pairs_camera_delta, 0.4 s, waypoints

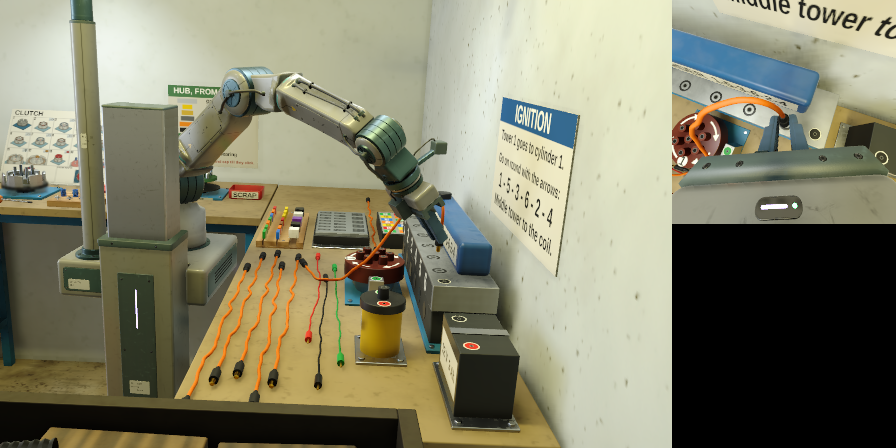R 191 19 1178, 51 73 45, 41 25 -88, 14. Base. Camera 512, 4 -97 -26

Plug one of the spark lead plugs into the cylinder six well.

position x=+6 y=+9 z=+6 rotation rx=+0.5 ry=+2.6 rz=-2.0 grip=-14 | base forward=+0 left=+0 turn_left=+0.0
